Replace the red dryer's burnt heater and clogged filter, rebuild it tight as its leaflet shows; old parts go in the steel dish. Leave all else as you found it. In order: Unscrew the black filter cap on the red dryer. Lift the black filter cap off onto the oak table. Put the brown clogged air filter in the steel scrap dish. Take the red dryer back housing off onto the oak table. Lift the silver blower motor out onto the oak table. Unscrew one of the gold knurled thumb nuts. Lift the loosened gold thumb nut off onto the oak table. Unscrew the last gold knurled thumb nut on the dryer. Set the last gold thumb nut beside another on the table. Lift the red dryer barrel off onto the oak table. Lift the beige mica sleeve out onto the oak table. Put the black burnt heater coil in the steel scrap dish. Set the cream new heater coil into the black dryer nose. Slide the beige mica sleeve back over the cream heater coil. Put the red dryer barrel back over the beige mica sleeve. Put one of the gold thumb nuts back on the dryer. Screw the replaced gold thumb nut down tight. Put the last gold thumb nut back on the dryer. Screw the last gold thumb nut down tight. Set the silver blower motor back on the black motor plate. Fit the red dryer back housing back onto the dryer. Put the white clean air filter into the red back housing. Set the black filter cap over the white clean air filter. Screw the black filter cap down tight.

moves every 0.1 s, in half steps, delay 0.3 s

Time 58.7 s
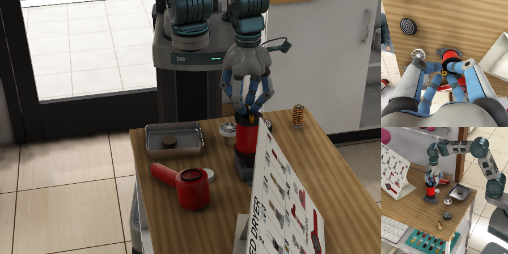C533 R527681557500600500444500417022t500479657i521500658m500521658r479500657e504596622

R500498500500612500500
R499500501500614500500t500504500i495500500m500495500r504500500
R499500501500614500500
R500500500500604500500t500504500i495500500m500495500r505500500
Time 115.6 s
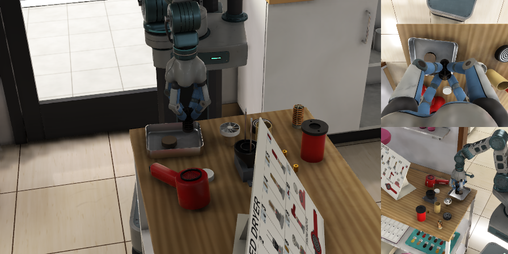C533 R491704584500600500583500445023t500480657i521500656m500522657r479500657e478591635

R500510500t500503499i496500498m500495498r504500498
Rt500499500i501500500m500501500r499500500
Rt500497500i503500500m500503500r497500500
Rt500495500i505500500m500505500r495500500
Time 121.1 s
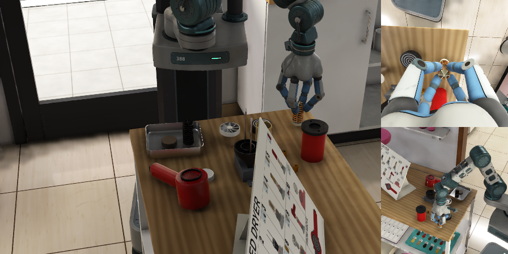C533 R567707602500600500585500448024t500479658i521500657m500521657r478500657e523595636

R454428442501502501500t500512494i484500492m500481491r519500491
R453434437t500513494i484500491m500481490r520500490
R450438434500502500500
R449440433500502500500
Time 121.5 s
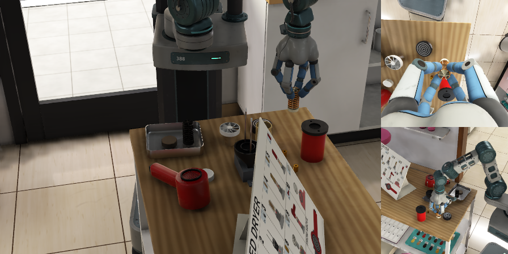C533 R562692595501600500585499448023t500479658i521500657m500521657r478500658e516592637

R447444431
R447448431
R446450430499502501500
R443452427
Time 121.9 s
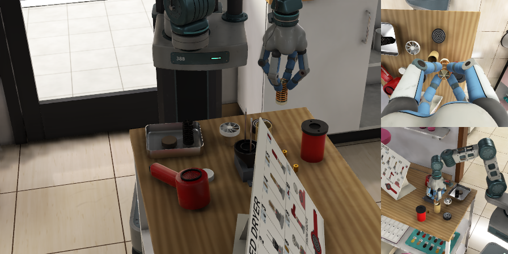C533 R549677579501600500584500446023t500479657i520500657m500521657r478500658e507592634

R443458424
R442466426
R449478433500502500500
R457492445i485500492m501481490
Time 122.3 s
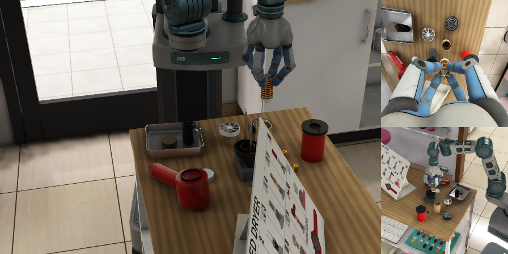C533 R538667563500600500584500446023t500479657i520500657m500521657r478500658e504594627

R474510466
R489518485t500511495i487500494m501482492r518500491
R497514497t500509496i491501496m501486494r515501493
Rm501486494
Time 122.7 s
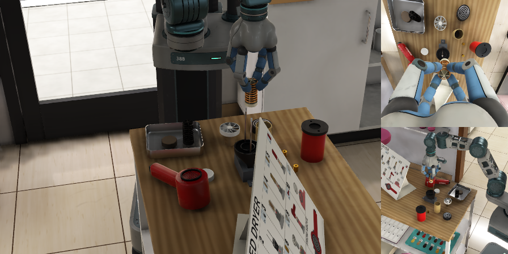C533 R529665552500600501584500445023t500479657i520500657m500521657r478500658e503598620

R500500500m501485493
Rm501485493r515501493
hold
Ri490501496m501485493r515501493
Ri490501496m501485493r515501493
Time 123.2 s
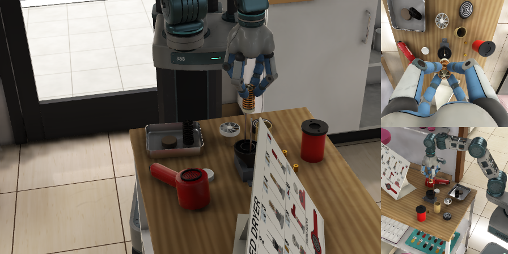C533 R528667551500600500584500445023t500479657i521500657m500521658r478500658e502598618

Ri490501496m501485493r515501493
Ri490501495m502485493r515501493
Ri490501495m502484493r516501493
R500500500t500510496i489501495m502484492r516501492
R500510497i489501495m502483492r517501492
R500524497i489501495m502483492r517501492
R500542500t500511495i489501494m502483491r517501491
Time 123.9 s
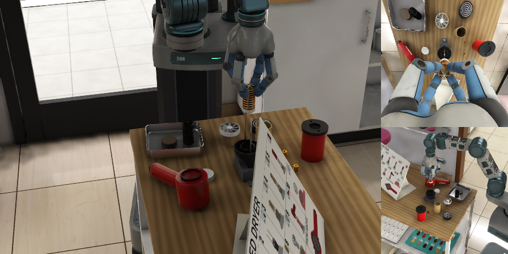C533 R528667551500600500584500445023t500479657i521500657m500521658r478500658e503598619

R499556501i488501494m502483491r518501491
R500562500t500512495i487501494m502481491r519501491
R500562500499500501500t500513494i486501494m502480490r520501490
R501562501i486501494m502480490r520501490
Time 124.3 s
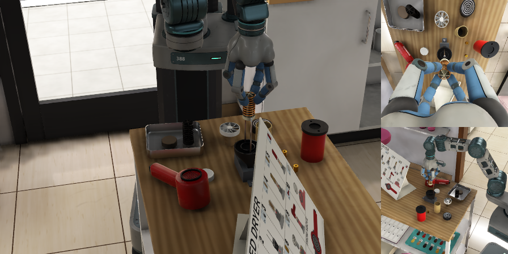C533 R528673551500600500584500445023t500479658i521500657m500521657r478500658e503599618

R501560501i486501494m502480490r520501490
R500548500i486501493m502480490r520501490
R500534500i486501493m502480490r520501490
R499522501i486501493m502480490r520501490
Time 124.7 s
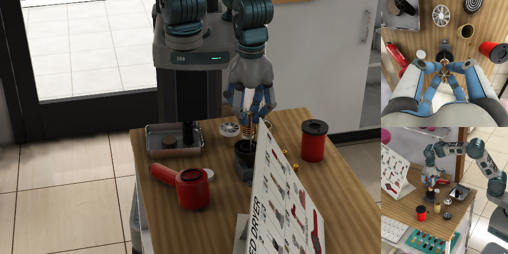C533 R528687551499600500584500445023t500479657i521500657m500521657r478500657e503601616

R499516501i486501494m503480490r520501490
R500508500i486501494m503480490r520501490
Ri486501494m503480490r520501490
Ri486501493m503480489r520501489
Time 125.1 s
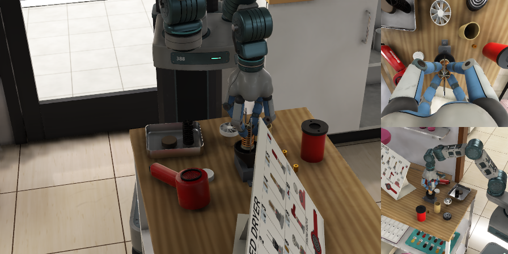C533 R528694551499600500584500445023t500479657i521500657m500521657r478500657e504603614

Ri486501493m503480489r520501489
Rt500510496i490501495m502485493r516501493
Rt500503499i496500499m501495498r505500498
Rt500499500i501500500m500501500r499500500
Rt500497500i503500500m500503500r497500500
Rt500495500i505500500m500505500r495500500
Rt500490500i510500500m500510500r490500500
Rt500492500i508500500m500508500r493500500
Rt500496500m500505500
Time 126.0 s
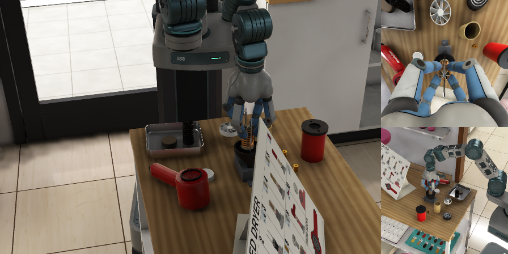C533 R528695551499600499584500445028t500476658i523500657m500523658r476500658e504603614

hold
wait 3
R500498500
R500486500
R500470500
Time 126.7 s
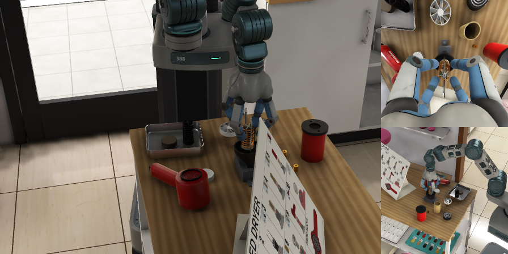C533 R528695551499600500584500445044t500468658i532500657m500532658r468500658e504603614

R500446500
R501428501t500495500i505500500m500505500r495500500
R503430506500504500500t500494500i506500500m500506500r494500500
R507444513500508500500
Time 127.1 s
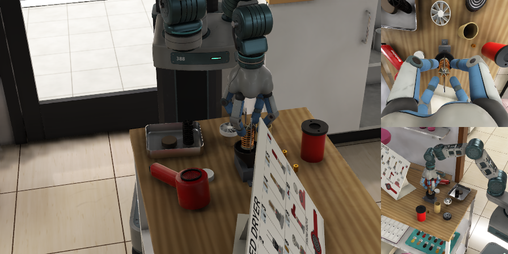C533 R528690551500600499584500445045t500468658i532500657m500532658r468500658e504602614

R518462538500516500500m500502500
R532480563500524500500e497474547
R539504581500528500500
R538528582503530500500
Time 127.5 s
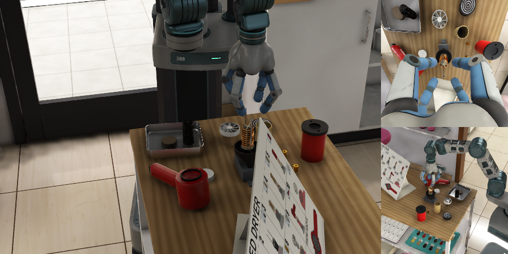C533 R529677553500600499581500441055t500463658i537500658m500537658r463500658e503599619

R534558572503532500500
R528576556501532499500
R517586536501530499500
R511584520501526499500
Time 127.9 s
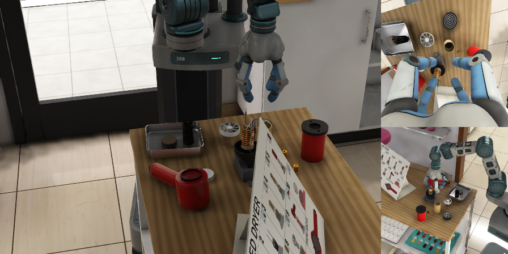C533 R538682571499600499565500424056t500462658i538500658m500537658r462500658e504593630

R502566509501518499500
R500540503
R499518501499502499500
hold
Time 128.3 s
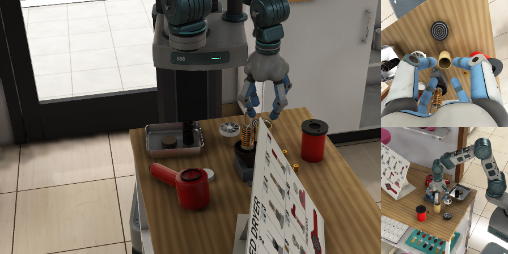C533 R541697577499600500550500413056t500462658i538500658m500537658r462500658e507594629

hold
R499498499500500500500
hold
hold
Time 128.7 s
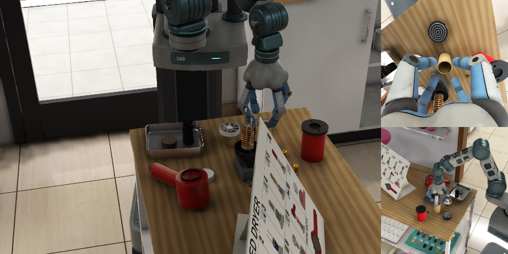C533 R541701577500600500548500412056t500462658i538500658m500537658r462500658e508595627

R500500500
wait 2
R501510499
R501522499
R501534499
R501540501t500506500i495500500m500495500r506500500
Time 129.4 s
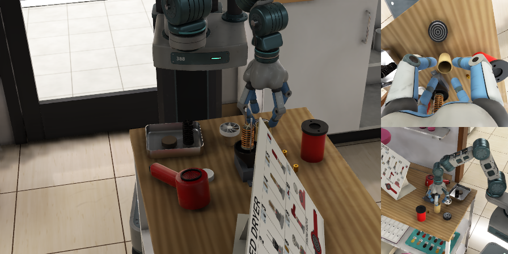C533 R541701577500600500548500412056t500462658i538500658m500537658r462500658e509595626

R500534500
R500524500t500506500i495500500m500495500r506500500
Rt500506500i495500500m500495500r506500500
Rt500506500i495500500m500495500r506500500
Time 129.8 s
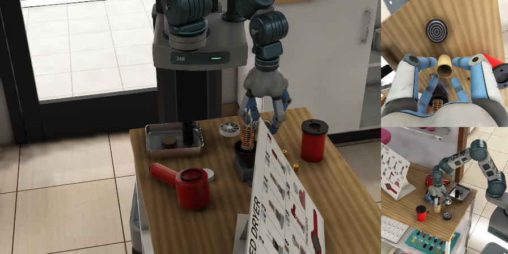C533 R541708576500600500548500412054t500464658i537500658m500536658r463500658e510597624

R500500500t500506500i495500500m500495500r506500500
Rt500501500i495500500m500499500r501500500
Rt500503498i497500499m500495498r505500498
Rt500507496i491500496m500489495r511500495
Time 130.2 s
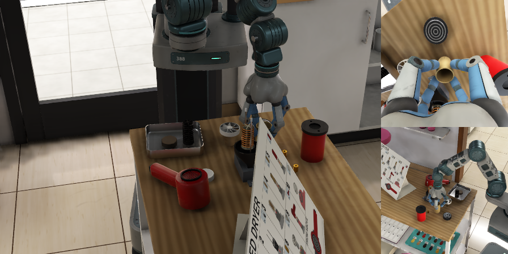C533 R541711576500600500548500412039t500472658i530500658m500530658r471500658e511598622

Rt500509496i489500495m500487495r513500494
Rt500508497r512500495
R500494500
R500482500
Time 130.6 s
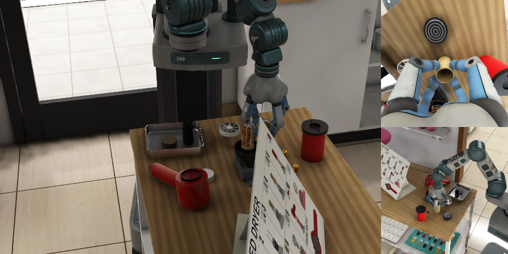C533 R541711576500600500548500412037t500473657i528500657m500529657r473500658e511598622

R500462500
R499438501500498500500
R499416499500490500500
R499404496501478501500
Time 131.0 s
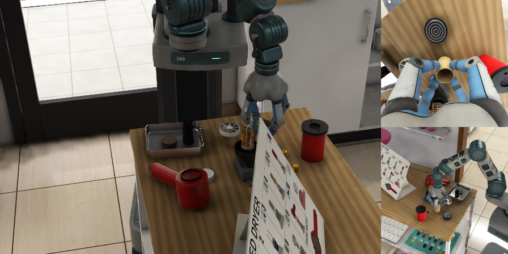C533 R541708576500600500548500412036t500473657i528500657m500529657r473500657e511598623

R496400490501470501500t500509497i487500495m500486495r514500495
R491398481500466500500t500510496i486500494m500485494r515500494
R484402471500466500500i485500493m500484493r516500493
R479408460501468501500
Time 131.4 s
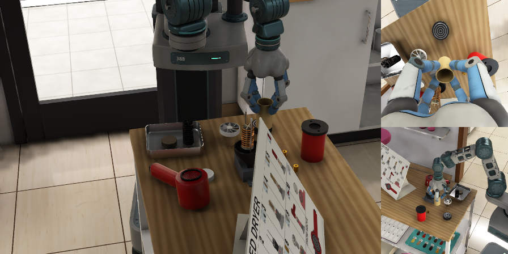C533 R541687576500600500560500420036t500473657i528500657m500529657r473500657e505592631

R472422444501472501500t500510496
R466438431501478501500i486500494
R459462423500482500500
R460488425500486500500
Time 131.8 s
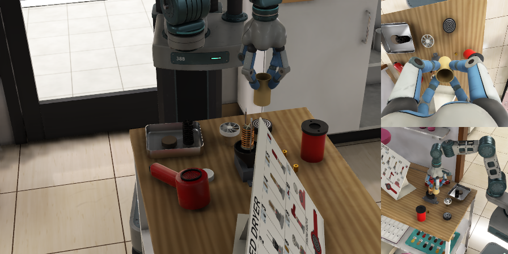C533 R537668567500600500577500436036t500474657i528500657m500528657r473500657e502592630

R470508441500492500500
R484518465500496500500
R495514488
R499506499t500507498i490500497m500489496r511500496
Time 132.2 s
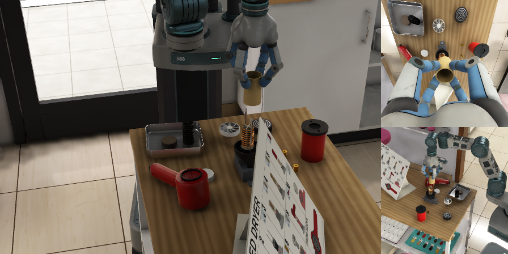C533 R529664553500600500583500444036t500474657i528500657m500528657r473500657e502598620

hold
Ri490500496
hold
R500500500
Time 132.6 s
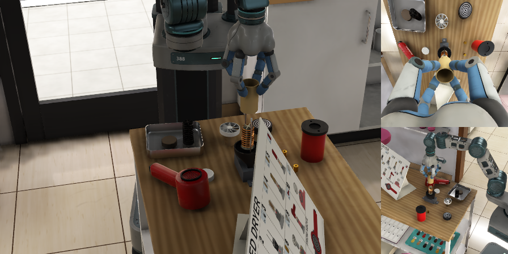C533 R528666551500600500583500445036t500473657i528500657m500529657r473500658e502599618

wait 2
R499510499
R497524500
R497542500500498500500
R500556500
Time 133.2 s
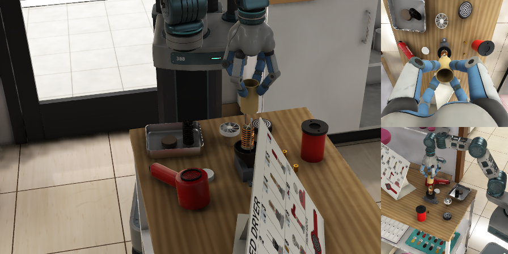C533 R528666551500600500583500445036t500473658i528500657m500529657r473500658e502599618

R500562500t500508497i489500495m499488495r513500495
R500564500t500509497i487500495m499486495r514500494
R500562500t500510496i486500494m499485494r516500493
R500560500i485500494m499484494
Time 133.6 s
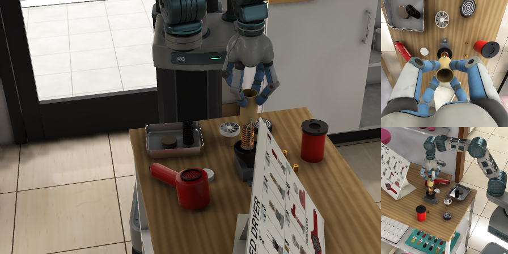C533 R528674551500600500584500445036t500473658i528500657m500529657r473500658e502599618

R500548500t500510496m499484493
R499534501
R499522501t500509496i488500495m499486494r514500494
R500516500t500507497i490500496m499489496r511500495
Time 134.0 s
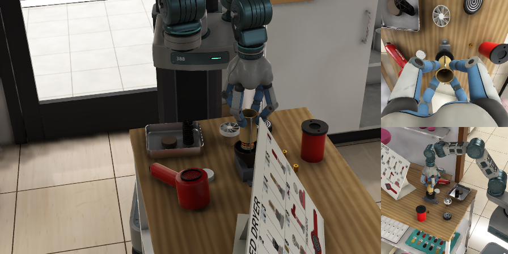C533 R528687551500600500584500445036t500474657i528500657m500529657r473500657e503601615

Rm499489496
R500502500m499489496
Rm499489496
hold
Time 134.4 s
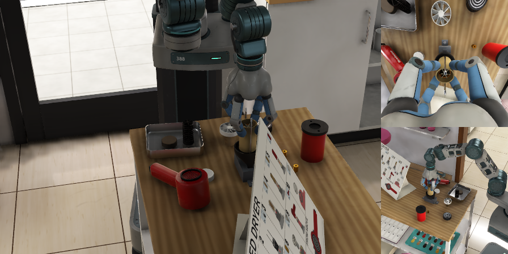C533 R528693551500600500584500445036t500474657i528500657m500529657r473500657e503603614

Rt500505498i492500497m499491497r509500497
Rt500502499i497500499m500497499r503500499
Rt500499500i501500500m500501500r499500500
Rt500497500i503500500m500503500r497500500
Rt500495500i505500500m500505500r495500500
Rt500490500i510500500m500509500r490500500
Rt500492500i506500500m500506500r493500500
Rt500496500
hold
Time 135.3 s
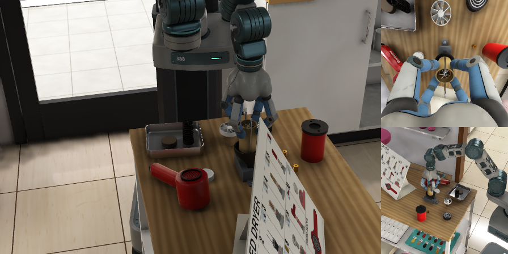C533 R528694551500600500584500445045t500469657i532500657m500533658r468500658e503603614

hold
R500496500
R500484500
R500468500
R500442500
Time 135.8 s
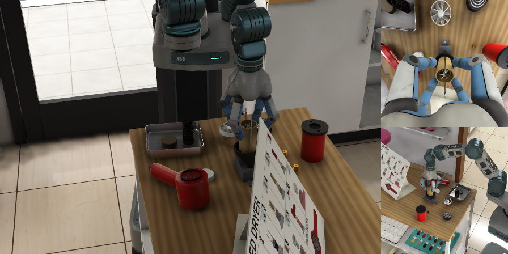C533 R528694551500600500584500445056t500463657i537500657m500538658r463500658e503603614

R501424501t500494500i506500500m500506500r494500500
R514430506t500487500i513500500m500513500r487500500
R532450511
R564476519
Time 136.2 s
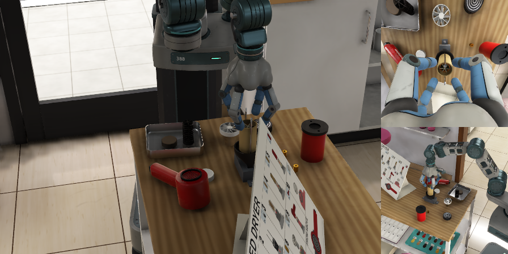C533 R528682551500600500584500445058t500461658i538500657m500539658r461500658e502600617

R589500529501498501500
R602518534
R603528535500498500500
R599538534
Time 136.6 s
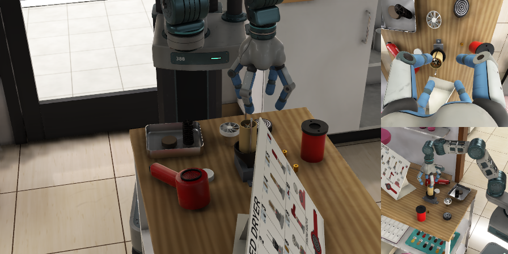C533 R538676554500600500584500445081t500450657i549500657m500550658r450500658e506599619

R595546532499496499500
R587556529
R570562525500498500500
R540556514
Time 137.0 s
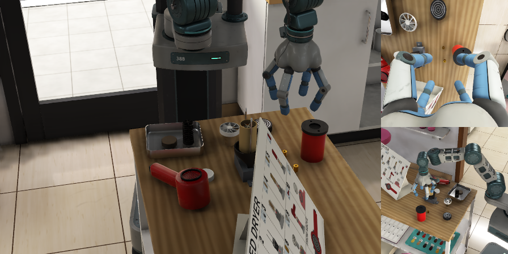C533 R562684562500600500585500447082t500450657i550500657m500550658r450500658e521602620

R515540505
R501520501
R500506500
hold
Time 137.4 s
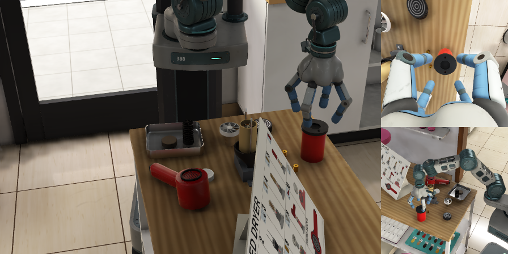C533 R572694566499600500585501448082t500450657i550500657m500550658r450500658e528606619

hold
hold
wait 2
R500512500
R500526503
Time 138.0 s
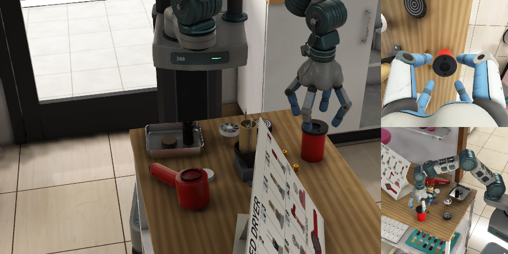C533 R572696566500600500585500448082t500450657i550500657m500550658r450500658e529607618

R500542503
R500550500t500505500i495500500m500495500r505500500
R500542500
R499528501t500505500i495500500m500495500r505500500
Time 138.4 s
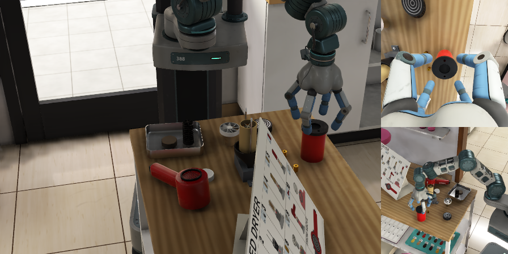C533 R572700566500600500585500448082t500450657i550500657m500550658r450500658e529607618

Rt500505500i495500500m500494500r506500500
Rt500505500i495500500m500494500r506500500
R501500499t500505500i495500500m500494500r506500500
Rt500505500i495500500m500494500r506500500
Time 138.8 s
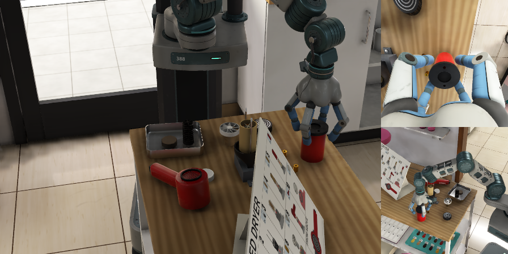C533 R572707566500600500585500448070t500456658i545500657m500545658r455500658e530610616

R500500500t500505500i495500500m500494500r506500500
Rt500505500i495500500m500494500r506500500
R500498500t500501499i499500499m500498499r502500499
R500490500t500507498i490500497m500489496r511500496
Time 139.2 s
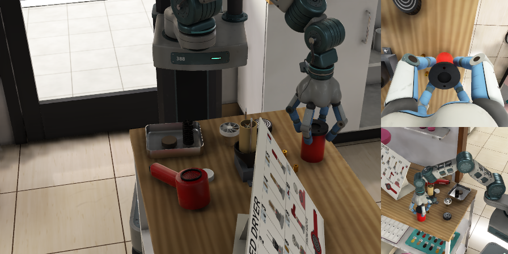C533 R572708566500600500585500448058t500462658i539500657m500538658r462500658e531610616

R499476499t500513495i481500493m500480492r519500492
R494450500t500516494i476500491m500475490r524500490
R489428497r523500491
R478414493500502500500e468476513
R465410489
